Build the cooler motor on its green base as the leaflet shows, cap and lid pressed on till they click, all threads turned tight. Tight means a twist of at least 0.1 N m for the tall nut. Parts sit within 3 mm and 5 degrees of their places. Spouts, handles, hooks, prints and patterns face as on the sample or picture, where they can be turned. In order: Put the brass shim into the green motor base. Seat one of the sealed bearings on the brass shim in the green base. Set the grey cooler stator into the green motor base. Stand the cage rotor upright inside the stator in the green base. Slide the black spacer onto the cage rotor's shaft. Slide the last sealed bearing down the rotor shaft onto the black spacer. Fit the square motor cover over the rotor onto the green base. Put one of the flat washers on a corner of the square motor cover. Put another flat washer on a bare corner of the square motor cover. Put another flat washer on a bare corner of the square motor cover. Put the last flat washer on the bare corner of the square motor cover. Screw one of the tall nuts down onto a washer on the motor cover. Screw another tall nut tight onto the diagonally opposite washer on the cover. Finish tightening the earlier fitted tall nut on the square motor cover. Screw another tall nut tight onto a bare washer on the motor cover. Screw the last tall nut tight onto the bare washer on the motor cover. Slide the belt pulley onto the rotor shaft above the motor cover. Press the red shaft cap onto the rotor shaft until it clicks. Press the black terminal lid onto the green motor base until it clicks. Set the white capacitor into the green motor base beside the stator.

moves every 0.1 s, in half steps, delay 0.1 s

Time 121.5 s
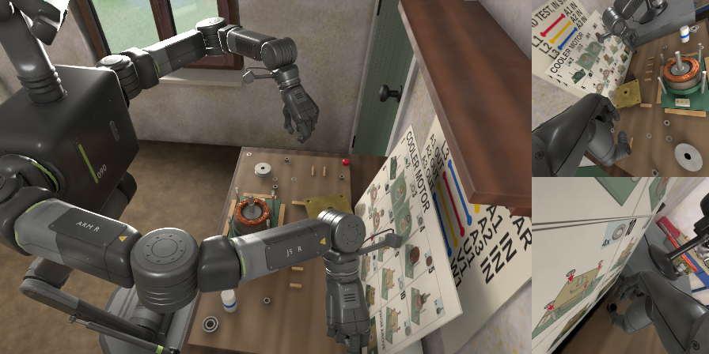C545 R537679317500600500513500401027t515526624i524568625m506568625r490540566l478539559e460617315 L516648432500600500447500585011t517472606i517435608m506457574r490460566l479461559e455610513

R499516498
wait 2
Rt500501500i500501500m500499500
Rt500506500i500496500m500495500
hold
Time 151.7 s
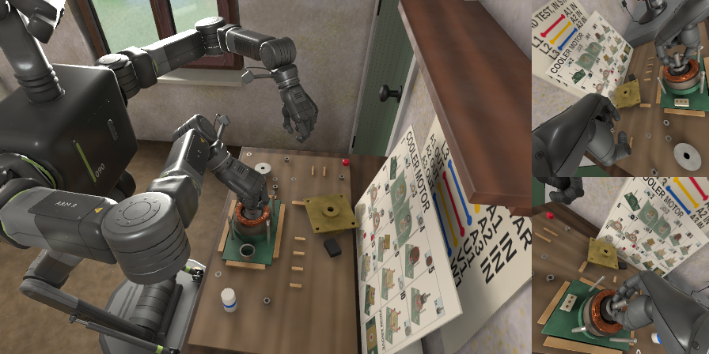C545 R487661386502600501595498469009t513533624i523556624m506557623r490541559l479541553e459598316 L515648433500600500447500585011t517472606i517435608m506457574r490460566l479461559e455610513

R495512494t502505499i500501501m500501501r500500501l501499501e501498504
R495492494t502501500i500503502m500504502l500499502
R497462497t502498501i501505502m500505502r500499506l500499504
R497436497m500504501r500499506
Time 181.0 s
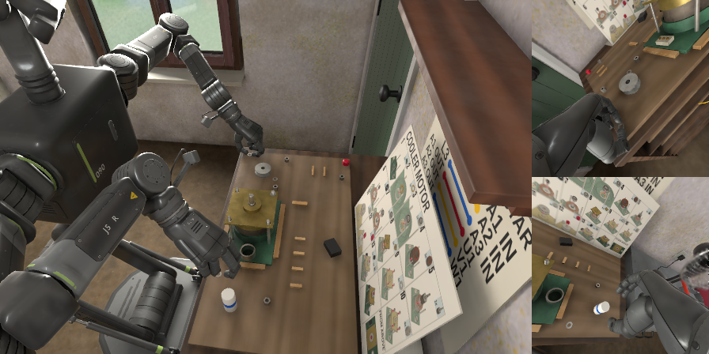C545 R472648338500600500589500454048t515516624i523578625m506578625r490540566l479539560e424594274 L481688461500600500408500539003t518466606i518439608m506457574r490460566l479461560e418615533

Li500502500
Lt500500499l500500499
Lt500497498i500503498m500500497r500500497l500500497
hold
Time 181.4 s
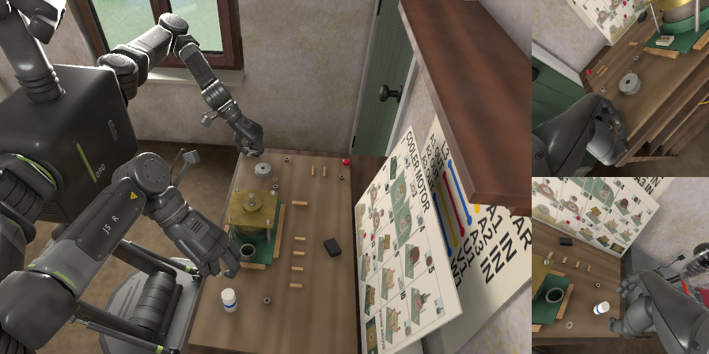C545 R472648338500600500589500454048t515516624i523578625m506578625r490540566l479539560e424594274 L481688461500600500408500539002t518466606i518441608m507457574r490460566l479461560e418615533

Lt501495498i501505498m500500497r500500497
Lm500500497r500500497l501499498
Lm500500497l501499498
Lm500500497r500500497l501499498
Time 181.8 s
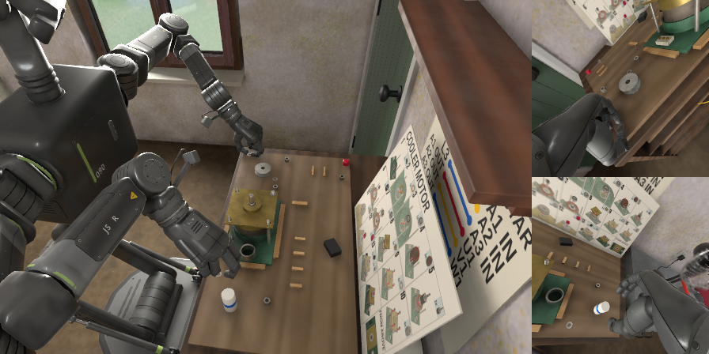C545 R472648338500600500589500454048t515516624i523578625m506578625r490540566l479539560e424594274 L481688461500600500408500539002t518466606i518441608m507457570r490460562l479460557e418615533

L500498500m500500497r500499497l500500498
L500490500
L500480500m500500497r500499497l500500498
L501468498
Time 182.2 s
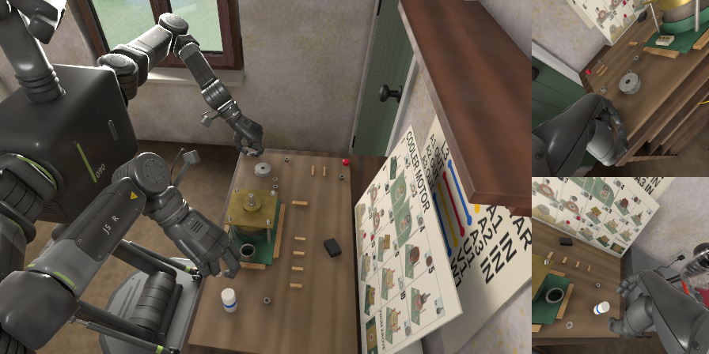C545 R472648338500600500589500454048t515516624i523578625m506578625r490540566l479539560e424594274 L481687461500600500408500539002t518466606i518441608m507456566r490459559l479460554e417615533

L501470498
L501482498m500499498r500499499l500499498
hold
hold
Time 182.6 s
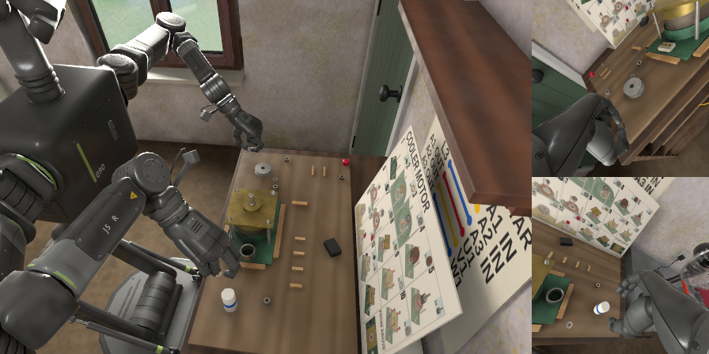C545 R472648338500600500589500454048t515516624i523578625m506578625r490540566l479539560e424594274 L481683461500600500408500539002t518466606i518441608m507456564r490459557l478459552e416614534

L502478492m500499499r499499499
L503456482
L505444454
L509448426
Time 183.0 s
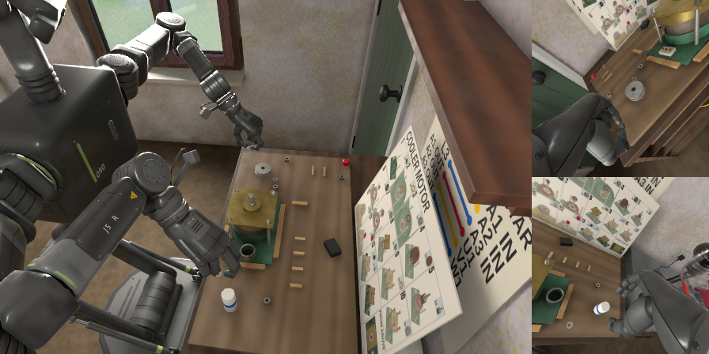C545 R472648338500600500589500454048t515516624i523578625m506578625r490540566l479539560e424594274 L481679460500600500408500539003t518466606i518442608m507455562r490457556l478459551e416614534

L511456405e604510466
L512460401e614504452
L507460398e617500441
L501460398e615496428
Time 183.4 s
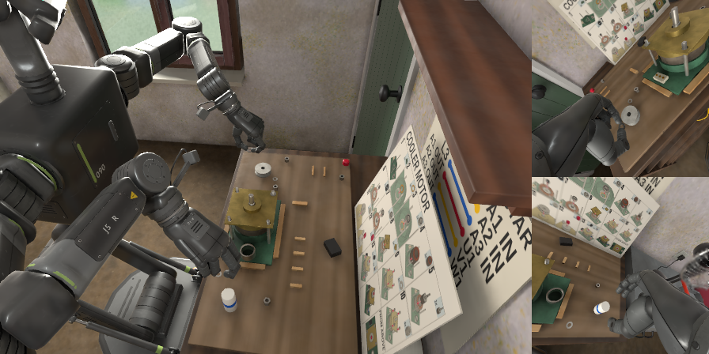C545 R472648338500600500589500454048t515516624i523578625m506578625r490540566l479539560e424595274 L483670443500600500408500539003t518466606i518442608m507455562r489457556l478459551e434616527

L494460398
L490460399
L484458399
L479462402
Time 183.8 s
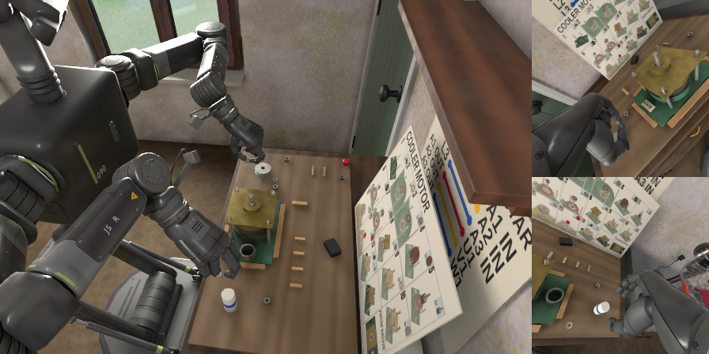C545 R472648338500600500589500454048t515516624i523578625m506578625r490540566l479539560e424595274 L483662423500600500408500539003t518466606i518442608m507455562r489457556l478459551e456614512

L476468405
L475480415
L482502441e537496432
L490522470
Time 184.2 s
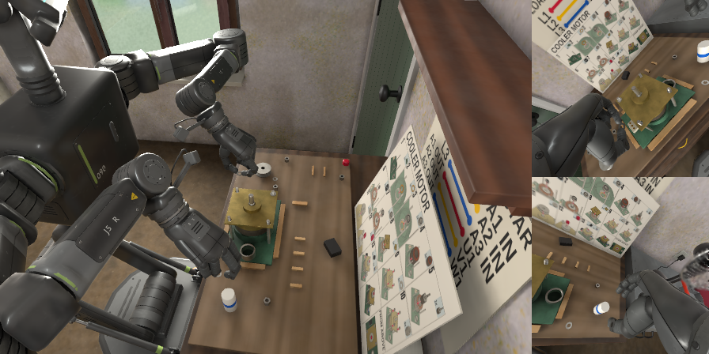C545 R472648337500600500589500454048t515516624i523578625m506578625r490540566l479539560e424595274 L479656404500600500408500539003t518466606i518442608m507455562r489457556l478459551e471612492

L497522491
L498512499
L499502502
hold
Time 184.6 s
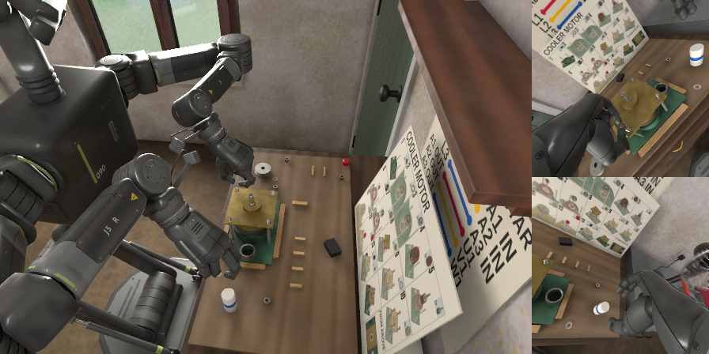C545 R472648337500600500589500454048t515516624i523578625m506578625r490540566l479539560e424595274 L477659400500600500408500539003t518466606i518442608m507455562r489457556l478459551e474613487

L498500501
hold
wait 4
L497498503
hold
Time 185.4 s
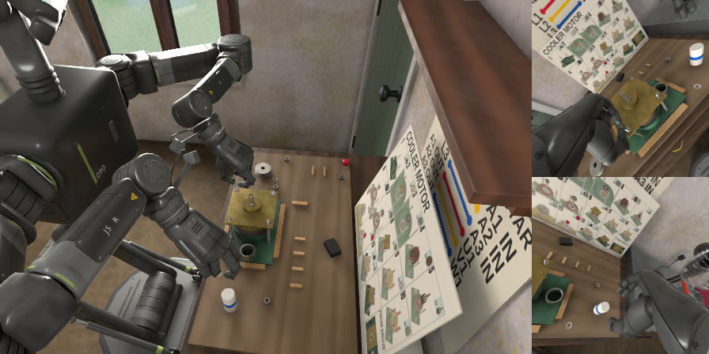C545 R472648337500600500589500454048t515516624i523578625m506578625r490540566l479539560e424595274 L477660400500600500408500539003t518466606i518442608m507455562r489457556l478459551e474613487

hold
hold
L498508501
L496516501
L496520501
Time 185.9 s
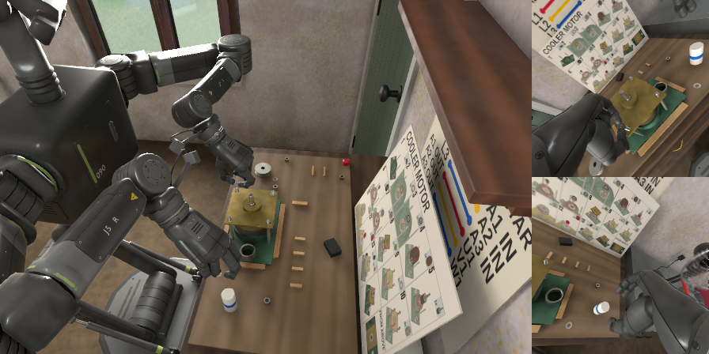C545 R472648337500600500589500454048t515516624i523578625m506578625r490540566l479539560e424595274 L477660400500600500408500539003t518466606i518442608m507455562r489457556l478459551e474614487

L498516501
hold
Lt500496498m500500501
hold
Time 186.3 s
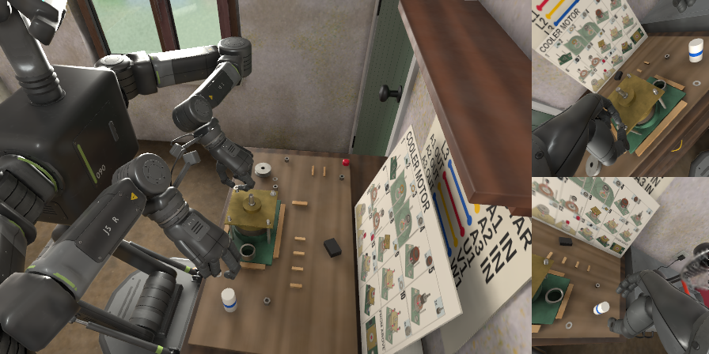C545 R472648337500600500589500454048t515516624i523578625m506578625r490540566l479539560e424595274 L477663400500600500408500539003t518466607i519442607m507455562r489457556l478459551e474616487

Lt500495498
L498502501
L498498501
L498492501
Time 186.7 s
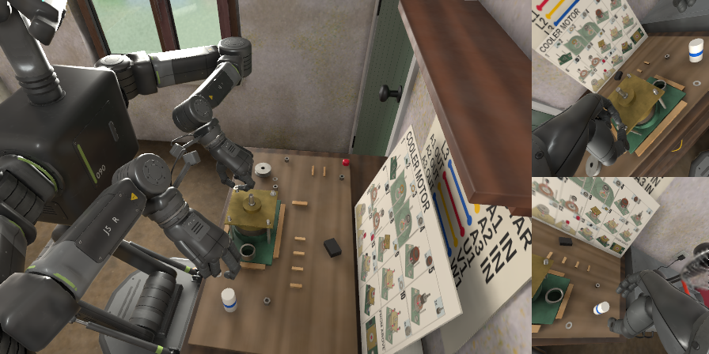C545 R472648337500600500589500454048t515516624i523578625m506578625r490540566l479539560e424595274 L477663400500600500408500539003t518466607i519443607m507455563r489457556l478459551e474616487

L498488501
L499488502
L499492502
L499494502
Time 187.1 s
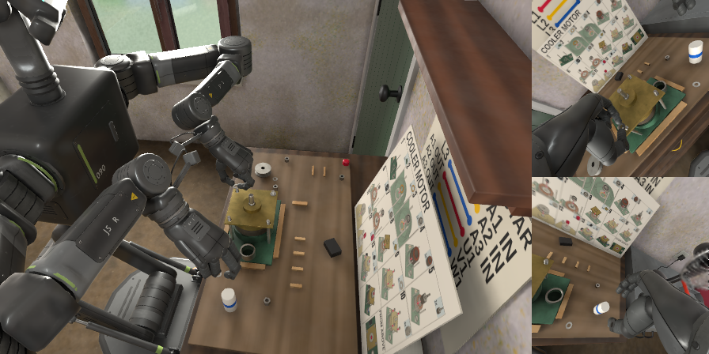C545 R472648337500600500589500454048t515516624i523578625m506578625r490540566l479539560e424595274 L477662400500600500408500539003t517466607i519443607m507455563r489457556l478459551e474615487

hold
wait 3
L500502500
L501508498
L500510500
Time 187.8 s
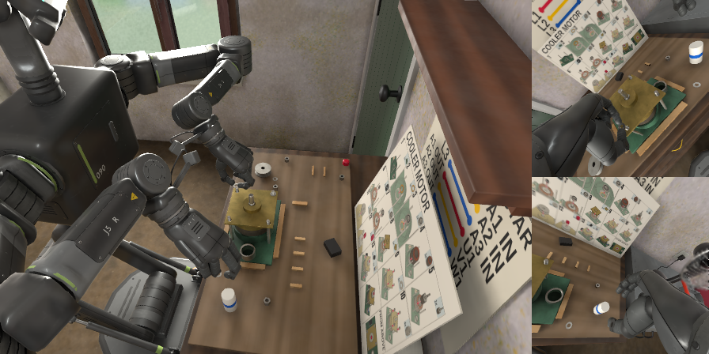C545 R472648337500600500589500454048t515516624i523578625m506578625r490540566l479539560e424595274 L477661400500600500408500539003t517466607i519443607m507455563r489457556l478459551e474615487

L499510502
hold
hold
hold
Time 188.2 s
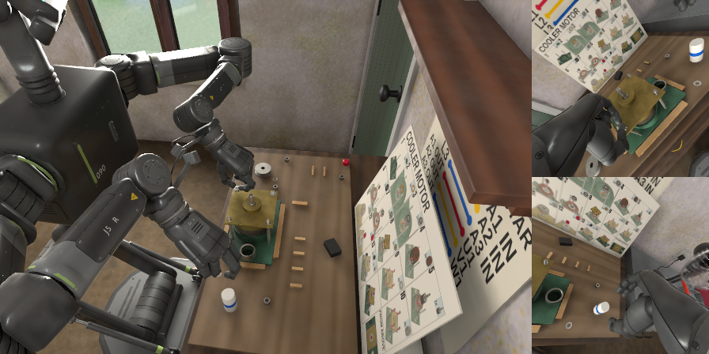C545 R472648337500600500589500454048t515516624i523578625m506578625r490540566l479539560e424595274 L477663400500600500408500539003t518466607i519443607m507455563r489457556l478459551e474616487

L498506501
L498512501t501495497i500503499m500500499
hold
hold
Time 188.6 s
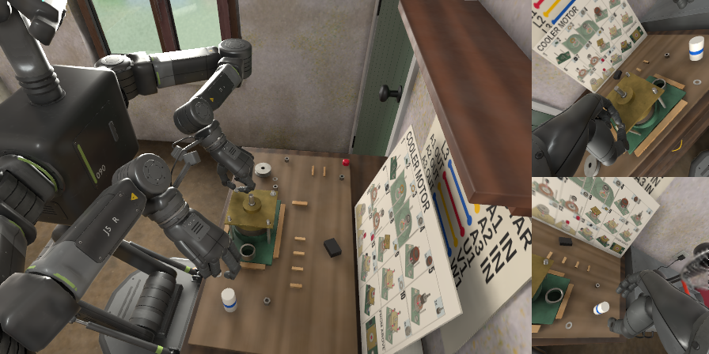C545 R472648337500600500589500454048t515516624i523578625m506578625r490540566l479539560e424595274 L477665400500600500408500539003t518466607i518442607m507455563r489457556l478459551e474617487

hold
Lt501496498i501502499
Lt500499499i500501499
Lt500501500i500499500
